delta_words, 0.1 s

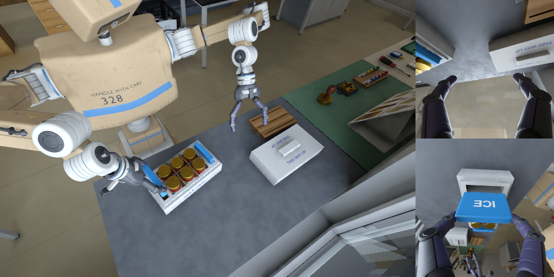R -161 578 261, 32 91 28, -66 0 75, 94, tips 0 -57 146, 0 54 147. L 163 565 461, 15 82 -55, 96 0 27, 108, tips 0 62 146, 0 -62 147. Base. Camera 741, 2 82 57, 100 -2 0

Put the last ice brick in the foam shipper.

R down 13 away 1 tipaway 0 close 15t500515501i500478500 L right 0t500500500i500499500 B500500500
